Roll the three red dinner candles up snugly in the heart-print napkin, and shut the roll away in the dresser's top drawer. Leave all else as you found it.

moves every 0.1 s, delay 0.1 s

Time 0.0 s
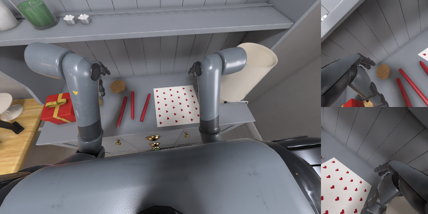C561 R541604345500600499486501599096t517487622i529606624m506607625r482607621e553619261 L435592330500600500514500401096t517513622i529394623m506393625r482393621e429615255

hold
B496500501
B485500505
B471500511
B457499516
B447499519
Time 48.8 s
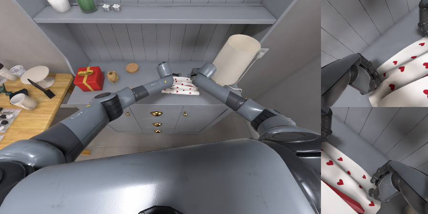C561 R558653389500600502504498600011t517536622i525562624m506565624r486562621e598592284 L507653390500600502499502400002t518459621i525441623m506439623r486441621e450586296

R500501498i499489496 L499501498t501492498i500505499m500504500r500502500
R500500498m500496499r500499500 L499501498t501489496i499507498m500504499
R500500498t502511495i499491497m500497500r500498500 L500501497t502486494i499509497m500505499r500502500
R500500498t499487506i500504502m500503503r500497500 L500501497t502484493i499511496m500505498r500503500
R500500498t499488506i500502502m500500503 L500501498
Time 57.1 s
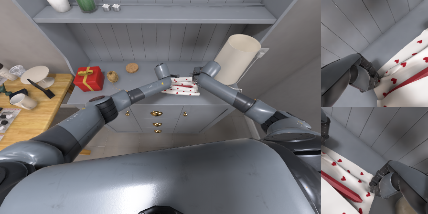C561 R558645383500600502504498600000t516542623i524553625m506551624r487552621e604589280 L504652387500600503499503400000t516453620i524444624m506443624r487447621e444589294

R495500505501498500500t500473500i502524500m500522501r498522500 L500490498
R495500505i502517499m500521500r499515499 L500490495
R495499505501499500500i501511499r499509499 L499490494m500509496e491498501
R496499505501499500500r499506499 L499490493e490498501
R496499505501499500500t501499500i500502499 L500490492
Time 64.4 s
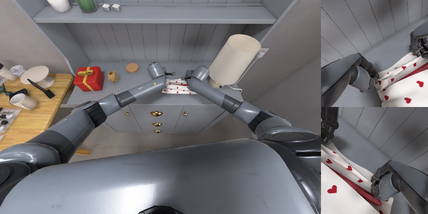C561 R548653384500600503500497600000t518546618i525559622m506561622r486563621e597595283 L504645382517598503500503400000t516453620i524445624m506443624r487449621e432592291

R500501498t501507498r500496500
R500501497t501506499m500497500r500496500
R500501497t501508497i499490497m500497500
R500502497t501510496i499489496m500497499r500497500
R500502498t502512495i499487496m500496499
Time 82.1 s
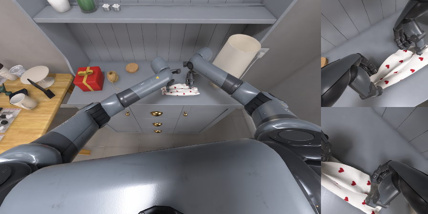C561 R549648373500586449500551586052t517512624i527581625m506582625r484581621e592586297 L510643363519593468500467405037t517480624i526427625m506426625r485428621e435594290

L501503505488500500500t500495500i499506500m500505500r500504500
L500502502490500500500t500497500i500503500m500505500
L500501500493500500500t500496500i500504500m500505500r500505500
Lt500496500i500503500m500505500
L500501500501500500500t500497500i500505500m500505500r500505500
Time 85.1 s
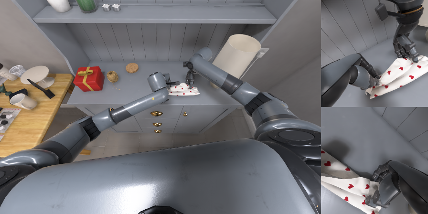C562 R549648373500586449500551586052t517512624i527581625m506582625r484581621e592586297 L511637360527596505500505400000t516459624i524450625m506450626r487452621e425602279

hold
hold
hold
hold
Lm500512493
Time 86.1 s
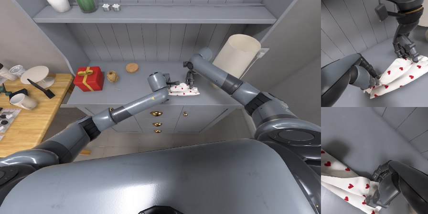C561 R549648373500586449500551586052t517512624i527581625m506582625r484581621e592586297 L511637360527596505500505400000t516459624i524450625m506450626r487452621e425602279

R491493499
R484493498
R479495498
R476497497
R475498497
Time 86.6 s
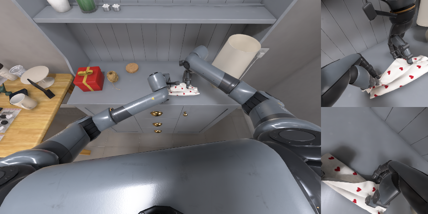C561 R541645372500586449500551586052t517512624i527581625m506582625r484581621e590586298 L511637360527596505500505400000t516459624i524450625m506449626r487452621e425602279

R480498495
R486497492e499499502
R495497491
R501496492
R505497493499500500500m500499500
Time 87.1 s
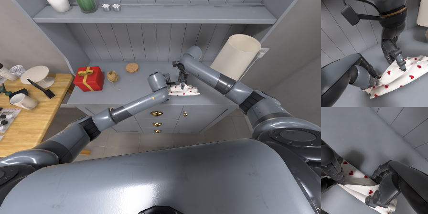C561 R534644369500586449500551586052t517512624i527581625m506582625r484581621e588587299 L511637360527596505500505400000t516459624i524450625m506449626r487452621e425602279

R508496496r500499500
R511495497t500504500i500497500m500498500r500495500
R513495497t500502500i500498500r500499500
R514496497t500505500i500497500m500498500r500495500
R514496497501500500500t500501500i500499500m500498500r500501500
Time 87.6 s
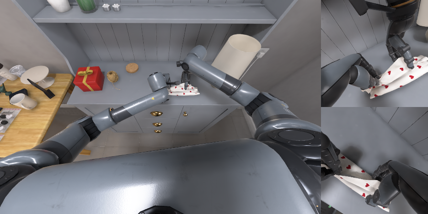C562 R539641367500586448500552586048t517515624i526579625m506580625r485578621e592586297 L511637360527596505500505400000t516459624i524450625m506449626r487452621e425602279

R513497498t500504500i500497500r500495500
R512497498501500500500t500499500i500499500r500500501
R510498498501500500500t500500499m500499500r500501500
R508498499502500500500t500500499r500501500
R507499499t500501500i500499500m500498500
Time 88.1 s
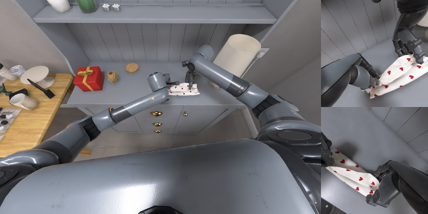C562 R546640366500587450500550587044t517517623i526577625m506578625r485577621e597584294 L511637360527596505500505400000t516459624i524450625m506449626r487452621e425602279

R506499499
hold
hold
R500500500
hold
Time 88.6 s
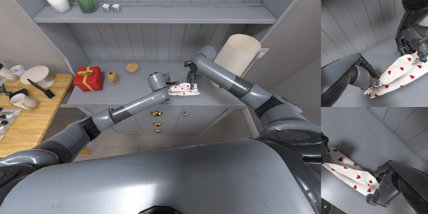C562 R548640366500587451500549587042t517517624i526576625m506576625r485576621e599584292 L511637360527596505500505400000t516459624i524450625m506449626r487452621e425602279

hold
hold
hold
hold
hold
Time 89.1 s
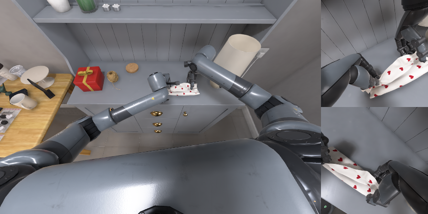C561 R548640366500587451500549587042t517518624i526576625m506576625r485576621e599584292 L511637360527596505500505400000t516459624i524450625m506449626r487452621e425602279

R500500500
hold
hold
hold
R500500500501500500500i500499500m500499500r500499500
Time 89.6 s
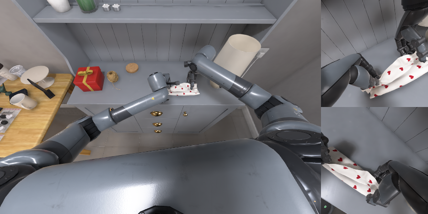C561 R548640366500587451500549587042t517518624i526576625m506576625r485576621e599584292 L511637360527596505500505400000t516459624i524450625m506449626r487452621e425602279

R502501500t500503500i500498500r500497500
R504501499502500500500t501510498i500494499m500497499r501494500
R504502499502500500500t500504500i500495500m500495500r500495500
R504502500503500500500t500504500i500497500m500497500r500495500
R503501501503500500500t500511498i499493499m500495499r500496500
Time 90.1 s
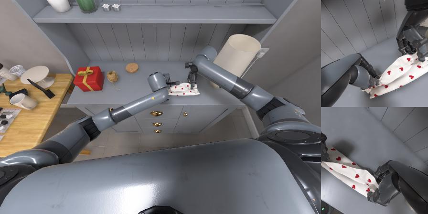C561 R549641366500589454500546589031t517523623i526571624m506572625r485571621e600584291 L511637360527596505500505400000t516459624i524450625m506449626r487452621e425602279

R502501500503500500500t500502500i500497500m500496500r500495500
R501502500503500500500t500502500i500496500m500495500
R501502501504500500500t500499502i500498501m500496501r500495500
R501501501504500500500t500501501i500496500m500495500
R501501501504500500500t500503500i500496500m500495500r500495500
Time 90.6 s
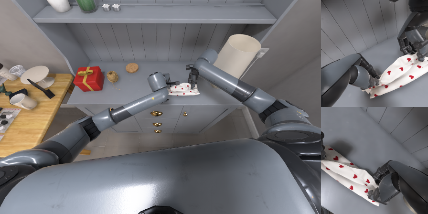C561 R550642366500591460500540591021t517528624i525566625m506566625r486564621e601584289 L511637360527596505500505400000t516459624i524450625m506449626r487452621e425602279

R500502501503500500500t500505500i500495500m500494500
R500502502503500500500t500505500i500496500m500495500r500495500
R500501502503500500500t500504500i500495500m500495500
R500501502503500500500t500505500i500495500m500495500r500494500
R499501502503500500500t500505500i500495500m500495500r501494500
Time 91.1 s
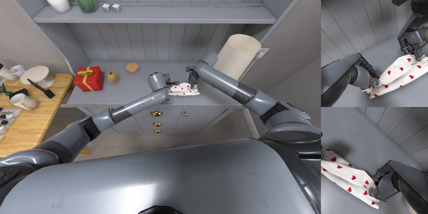C562 R550642367500594465500535594008t517534624i525559625m506558625r486558621e602585287 L511637360527596505500505400000t516459624i524450625m506449626r487452621e425602279

R499500501502500500500t500505500i500495500m500494500r501494500
R500500500501500500500t500505500i499495500m500494500r501494500
R501499500501500500500t500505500i499494500m500494500r500495500
R501495497505500500500t500505500i499494499m500495500 L500500499502500500500
R501491494509500500500t500507499 L500500497503500500500
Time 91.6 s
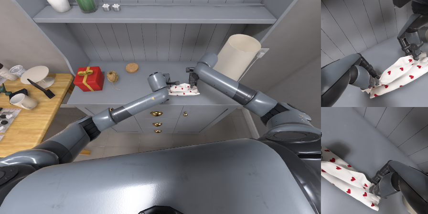C562 R550642368500595468500532595000t517538624i524553626m506550626r487549621e603585286 L511637360527596505500505400000t516459624i524450625m506449626r487452621e425602279

R501491491511500500500t500510497i499494498m500496498 L501500495504500500500
R502494489512500500500t502521492i499487495m500493496 L501500495504500500500
R502497487513501500500t504531486i498481492m500489494 L500501494503500500500
R502499486513501500500t505534484i498480491m500489494 L500502494503500500500
R501500485513500500500 L500505493504500501500
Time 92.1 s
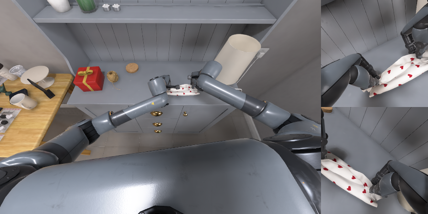C561 R551639363500599490501510599000t516539625i524551625m506549626r487548621e609585276 L511637358527596511500512401000t516459624i524450625m506449626r487452621e424603277

R501501483512500500500 L500507492504500502500
R501503483512500500500e507501473 L500508491504500501500
R502507484511500500500e505502474 L500508490504499501500
R501510485509500500500 L500510490503499501500
R501512486508500500500 L501511491503500501500
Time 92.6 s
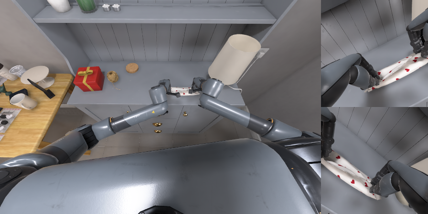C561 R552641356500599512500488599000t516540624i524551625m506549626r487548621e613586261 L511641354525595518500519402000t516459624i524450625m506449626r487452621e423606272

R500513488507500500500 L500511493e497502495
R500513490505500500500 L500511494502500500500
R500512493504500500500 L500510496
R500511495 L500509497501500500500
R500509497501500500500 L500507498
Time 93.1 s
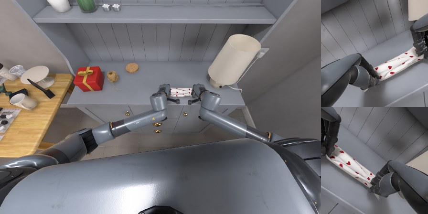C561 R552647351500598522500478598000t516540624i524551625m506549626r487548621e612590251 L512647350524595521500522402000t516459624i524450625m506449626r487452621e422608269

R500506498 L500506498
R500503499
hold
hold
hold
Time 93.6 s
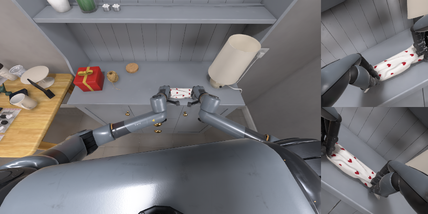C561 R552649350500598522500478598000t516540624i524551625m506549626r487548621e611591249 L512649350524595522500523403000t516459624i524450625m506449626r487452621e422608268

hold
hold
hold
hold
hold
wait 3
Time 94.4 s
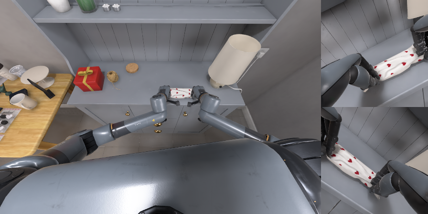C561 R552649350500598522500478598000t516540624i524551625m506549626r487548621e611591249 L512649350524595522500523403000t516459624i524450625m506449626r487452621e422608268

R500501498499500500500 L500501499498500500500i498519491
R499501497496500500500t504528488i499484493m500491495 L500501497496500500500t504473488i499516493m500510494
R499502496494500500500t502512495i500496498m500500498r499506500 L500501497494500500500t502489495i500503498m500501497r499494500
R500503495493500500500t501504499i500501500m500502499r500504500 L500502497493500500500t501498499i500500499m500500498r500496500
R500504495492500500500t501496499i501507499m500508499r499510501 L500503497492500500500t501506500i501490501m500494499r499491500
R500504496491500500500t501499499i500502499m500504499r500502500 L500503497492500500500t501503500i500496500m500498499r500497500
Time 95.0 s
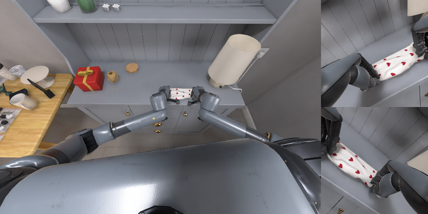C561 R552650348500599515500485599000t516540624i524553625m506551625r487552621e612590251 L511650348524596514500515401000t516458624i524448625m506447625r487448621e423608269

R500503496492500500500t501494499i501507498m500508499r499506499 L500502496492500500500t501508500i501492499m500493499r499493500
R500502495493500500500t500497500i500503500m500504500r500502499 L500503495493500500500t500502500i500499499m500497500r500498500
R500502493495500500500t500492500i501507500m500509500r499508500e504493505 L500502493494500500500t500507500i501494500m500491500r499493500
R500502491496500500500t500496501i500503501r500505500e504494501 L499501490t500503500i500498500r500497500
R500500488t500491500i501508500m500509500r499509500 L499500488t500508500i501493500m500488500r499492500
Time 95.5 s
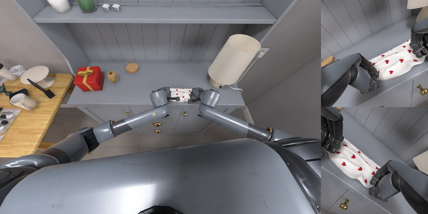C561 R552652345500600502500498600009t517535623i525559624m506560624r486559621e614587255 L512651345525597501500501400008t517465624i525440624m506440624r486441621e424608270

R499498485t500497500i500503500m500502500r500503500 L500500486499500501500t500502500i500498500m500498500r500498500e495501496
R500495486t500493500i501507500m500505501r499507500 L500496486t500507500i501494500m500496500r499493500e495500497
R500491489t500497500i500503500m500501500r500502500 L500491488500500500500t500503500i500497500m500501500r500496500e495500497
R500484493t500492500i501507500m500506500r499507500 L500485493t500508500i501492500m500494500r499492500
R500478497t500498500i500502500m500501500r500502500 L500480498t500502500i500498500m500499500r500498500
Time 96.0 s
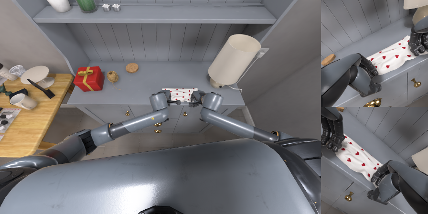C561 R552650338500600500500500600026t517526624i525568624m506568624r486568621e616584252 L511649339524597500500500400024t517473624i525433624m506432624r486432621e421608268

R500477503t500493500i501506500m500506500r499507500 L500479504t500507500i501494500m500494500r499494500
R500481507t500494500i501506500m500506500 L500482507t500507500i501494500m500494500r499494500
R500489506r500505500 L500489505t500506500
R500496502i500502500
hold
